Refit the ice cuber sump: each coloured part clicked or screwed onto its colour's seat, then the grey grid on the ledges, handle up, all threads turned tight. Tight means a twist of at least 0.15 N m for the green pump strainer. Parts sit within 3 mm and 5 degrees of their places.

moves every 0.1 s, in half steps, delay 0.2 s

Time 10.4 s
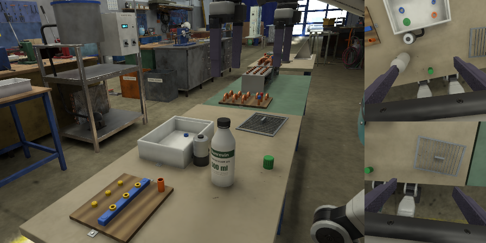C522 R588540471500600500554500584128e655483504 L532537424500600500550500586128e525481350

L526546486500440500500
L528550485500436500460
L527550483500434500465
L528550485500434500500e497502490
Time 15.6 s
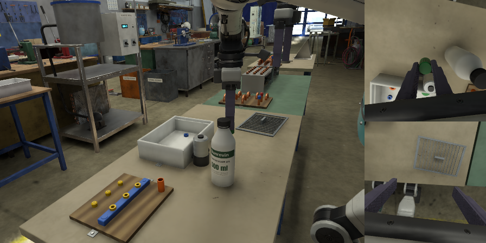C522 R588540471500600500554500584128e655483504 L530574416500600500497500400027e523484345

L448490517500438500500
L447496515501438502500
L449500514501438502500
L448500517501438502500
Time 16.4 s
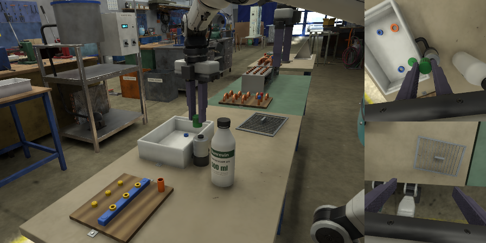C522 R588540471500600500554500584128e655483504 L507572423501600500580500440027e525486353

L455548513501446502500
L461570512501454502500
L475568509501470502500
L488552504501488502500
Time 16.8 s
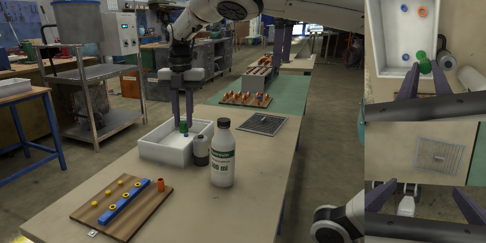C522 R588540471500600500554500584128e655483504 L498582426500600500597500478027e525494359

L496526502
L500508500500500500500
hold
hold
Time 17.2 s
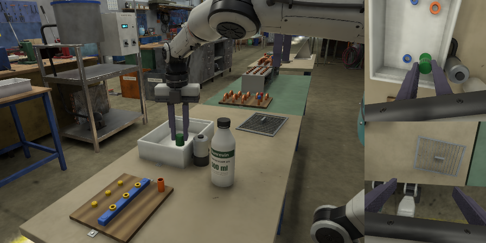C522 R588540471500600500554500584128e655483504 L496589427500600500599500483027e525498361

hold
L500510500500488500500
L499520498500476500500
L500524500500472500500
L500522500500470500500
L500520500500472500500
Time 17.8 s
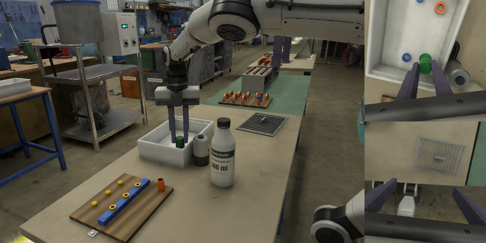C522 R588540471500600500554500584128e655483504 L496593426500600500600500498027e525500362

L500518500500474500500
L500516500500484500500
L500514500
hold
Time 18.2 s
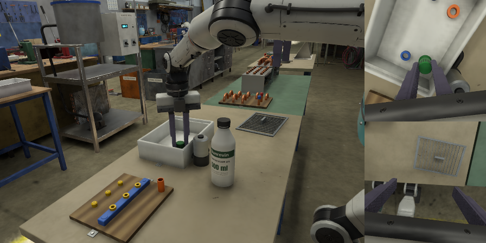C522 R588540471500600500554500584128e655483504 L496597426500600500599500516027e525502363

hold
L500506500502530499500
L500506500502562499500
L500506500500586500500
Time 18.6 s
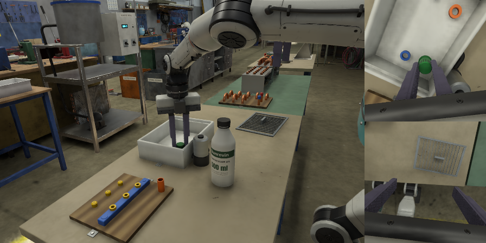C522 R588540471500600500554500584128e655483504 L496597426500600500600500507027e525502363

L500506500500602500500
L500506500502610499500
L500506500500612500500
L500506500500612500500e499506498
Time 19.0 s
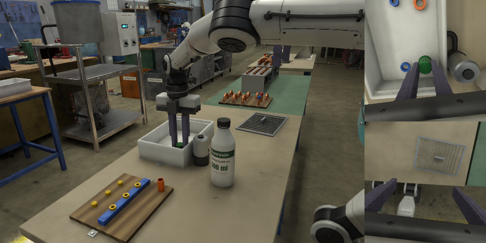C522 R588540471500600500554500584128e655484504 L496597426500600500586500449027e525504362

L500506500500612500500
L500506500500610500500
L500506500500610500500
L500506500500612500500
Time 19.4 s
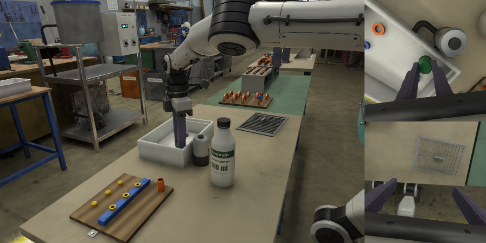C522 R588540471500600500554500584128e655484504 L496597426500600500520500402027e524505361

L500506500500612500500
L500506500500612500500
L500506500500612500500
L500506500500610500500
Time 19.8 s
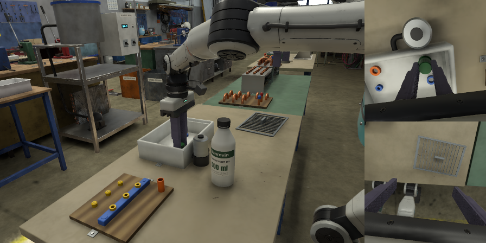C522 R588540471500600500554500584128e655484504 L496597426500600500434500425027e524507360

L500506500500610500500
L500506500500612500500e499504503
L500506500500612500500
L501506502500612500500
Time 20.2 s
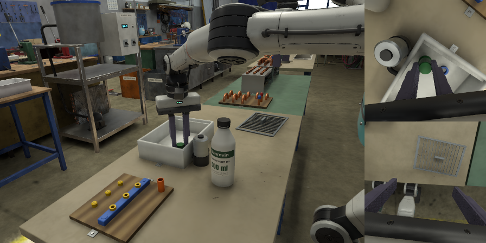C522 R588540471500600500554500584128e655483504 L496597426500600500400500498027e524509360

L501506502500612500500
L501506502501610502500
L500506500501610502500
L500506500501612502500
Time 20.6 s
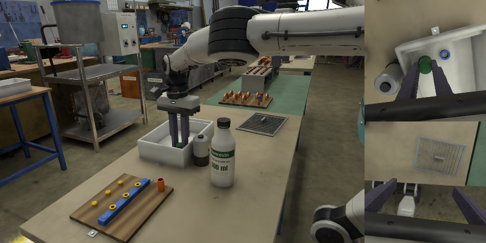C522 R588540471500600500554500584128e655483504 L496597426500600500424500565027e523510359

L501506502501612502500
L501506502501612502500
L501506502501612502500
L501506502501612502500
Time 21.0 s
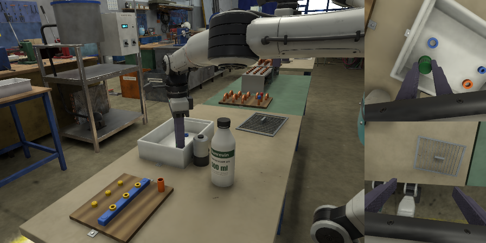C522 R588540471500600500554500584128e655483504 L496597426500600500506500600027e523511359

L500506500501608502500
L500506500501594502500e498500496
L500506500500576500510
L501506502500544500507
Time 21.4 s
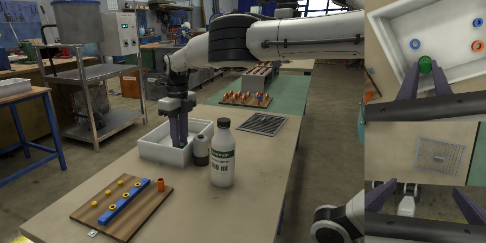C522 R588540471500600500554500584128e655483504 L496597426500600500569500573027e523512359

L500506500501516502500
hold
hold
hold
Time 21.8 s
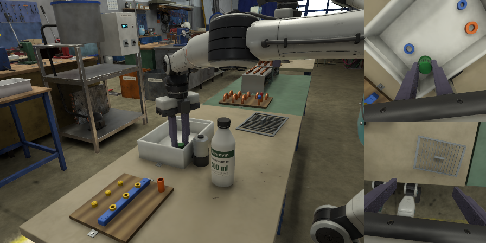C522 R588540471500600500554500584128e655484504 L496598426500600500586500552034e523512359

hold
hold
L500500500500496500500
L500500500502470499500
L500500500502440499500
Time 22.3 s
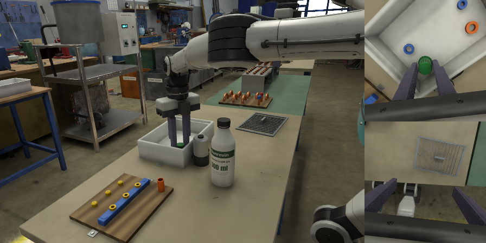C522 R588540471500600500554500584128e655483504 L496598426500600500586500552034e523512358

L501500502500416500500
L501500502500400500500
L500500500500392500500
L500500500500390500500e502490504
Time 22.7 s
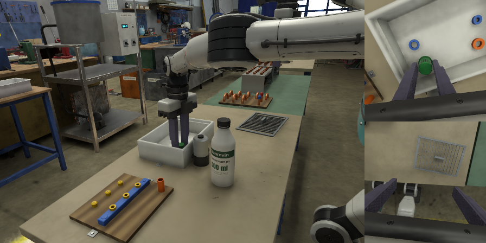C522 R588540471500600500554500584128e655483504 L496598426500600500558500581034e523512358

L500500500502390499500
L500500500502390499500
L499500498499390498500
L500500500500390500500
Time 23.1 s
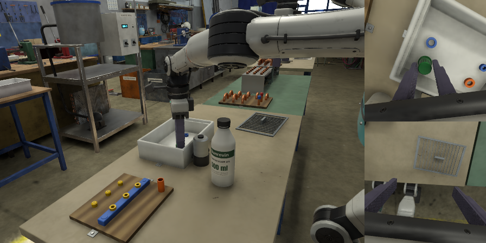C522 R588540471500600500554500584128e655483504 L496598426499600500480500598034e523511359

L500500500500390500500
L500500500500390500500
L500500500500390500500
L500500500500390500500e500488504
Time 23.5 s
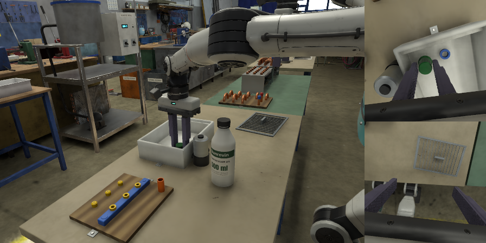C522 R588540471500600500554500584128e655483504 L496598426500600500414500551034e523510359

L500500500500390500500
L501498502500390500500
L500500500500390500500
L500500500501390502500
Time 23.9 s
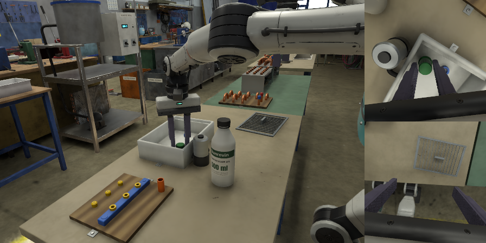C522 R588540471500600500554500584128e655483504 L496598426500600499408500461034e524508361

L500500500501390502500
L500500500500390500500
L500500500500390500500
L500500500500390500500
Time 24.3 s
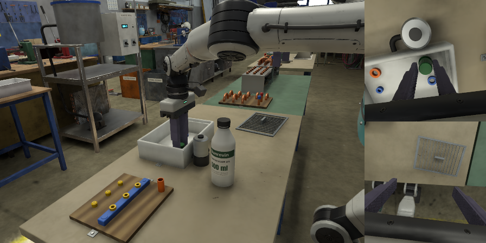C522 R588540471500600500554500584128e655483504 L496598426500600500467500406034e524507361

L500500500500390500500e504488503
L500500500500390500500
L500500500500390500500
L500500500500390500500
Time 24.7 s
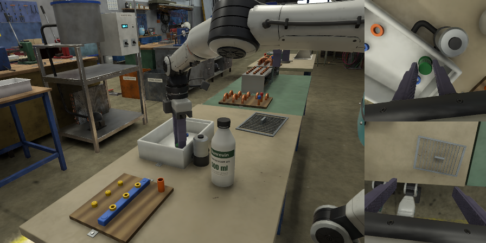C522 R588540471500600500554500584128e655483504 L496598426500600500548500412034e525505362

L500500500500390500500
L500500500500394500500
L500500500500408500500
L500500500500426500500
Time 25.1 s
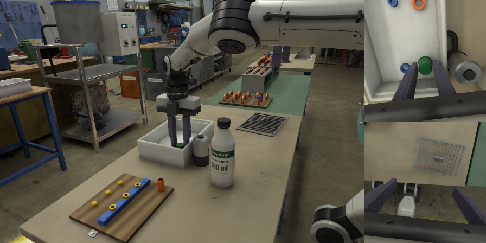C522 R588540471500600500554500584128e655483504 L496598426500600500597500476034e525504362

L500500500500456500500
hold
hold
L500500500500502500491
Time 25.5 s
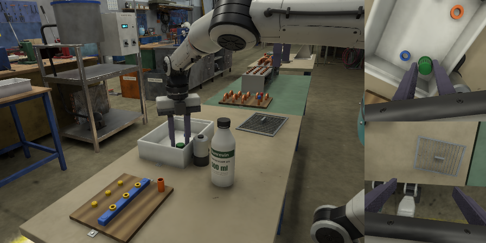C522 R588540471500600500554500584128e655483504 L496598426500600500598500521034e525503363

hold
hold
hold
hold
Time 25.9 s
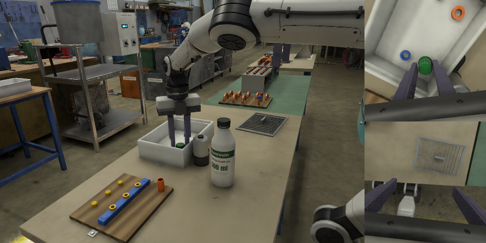C522 R588540471500600500554500584128e655483504 L496598426500600500598500520030e525503363

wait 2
L500500500500530500500
L500500500500562500500e500500500
L500500500500586500500
L500500500500602500500
